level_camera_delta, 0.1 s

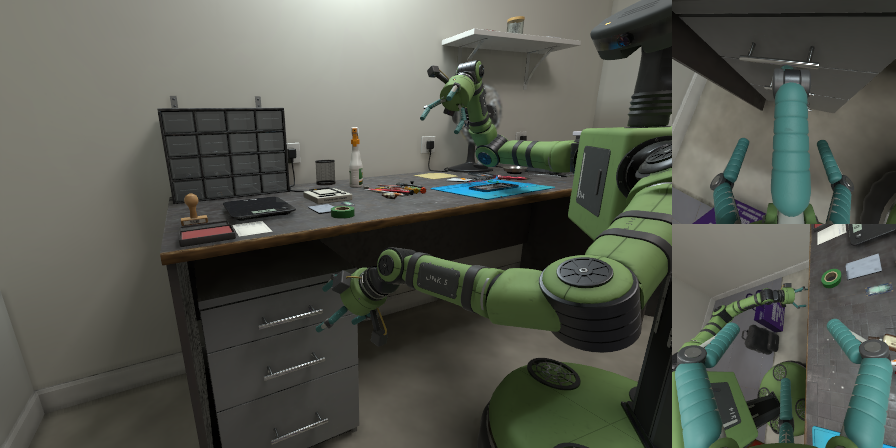R 285 -25 936, -53 55 -64, -76 3 65, 102. L -22 394 669, -56 68 47, 52 -15 84, 102. Camera 483, -1 27 96, 100 3 0

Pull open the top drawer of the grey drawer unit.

R500501500500500500501 L494505510500500500460
